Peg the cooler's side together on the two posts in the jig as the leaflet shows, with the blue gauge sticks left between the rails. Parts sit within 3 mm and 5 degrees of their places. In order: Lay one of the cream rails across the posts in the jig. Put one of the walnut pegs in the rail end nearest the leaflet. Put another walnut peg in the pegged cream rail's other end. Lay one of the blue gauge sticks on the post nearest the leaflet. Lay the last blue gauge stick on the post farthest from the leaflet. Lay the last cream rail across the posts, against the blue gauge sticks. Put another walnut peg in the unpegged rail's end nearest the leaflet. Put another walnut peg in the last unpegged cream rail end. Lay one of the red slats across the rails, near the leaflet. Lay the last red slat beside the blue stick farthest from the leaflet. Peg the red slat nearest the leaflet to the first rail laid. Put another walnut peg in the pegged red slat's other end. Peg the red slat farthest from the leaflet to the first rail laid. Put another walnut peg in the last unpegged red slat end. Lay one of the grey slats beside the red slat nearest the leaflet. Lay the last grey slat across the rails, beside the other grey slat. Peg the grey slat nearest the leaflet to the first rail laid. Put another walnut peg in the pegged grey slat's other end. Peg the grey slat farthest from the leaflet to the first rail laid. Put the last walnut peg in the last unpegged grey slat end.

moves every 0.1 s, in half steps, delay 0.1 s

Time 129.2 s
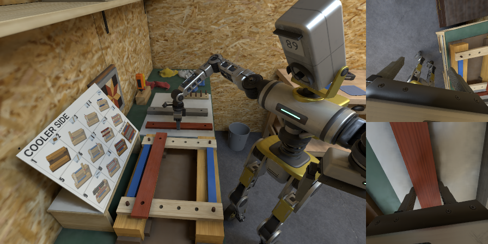C536 R489677478500600500506500600054e544587508 L570587294500600500414500551110e636558281

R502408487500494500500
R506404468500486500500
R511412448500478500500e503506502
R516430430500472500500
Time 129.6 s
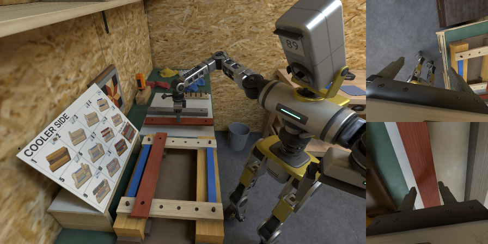C536 R490659474500600500501500600055e549584510 L570587294500600500414500551110e636558281

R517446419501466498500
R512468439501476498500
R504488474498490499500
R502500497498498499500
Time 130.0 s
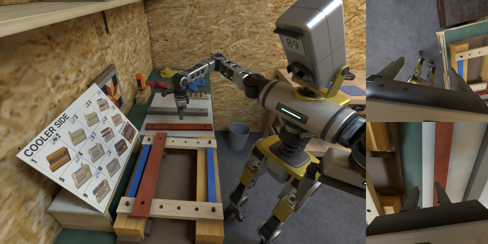C536 R493646460499600501481499598040e546586509 L570587294500600500414500551110e636557281

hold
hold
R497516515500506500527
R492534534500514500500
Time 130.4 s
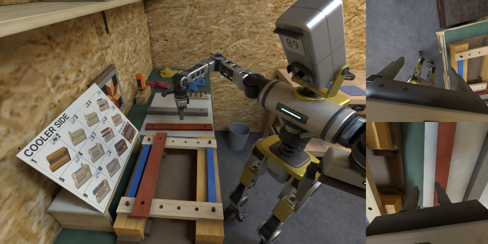C536 R493646459500600500480500598040e545587509 L570587294500600500414500551110e636557281

R485554554500522500500
R482570566500528500500
R485584558500524500500
R489588542500518500500
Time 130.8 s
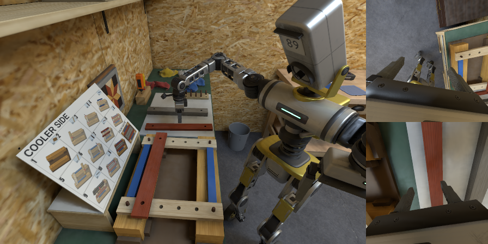C536 R490657470500600500495500600067e548585510 L570587294500600500414500551110e636557281

R495576521
R500556507
R500540500
R500532500
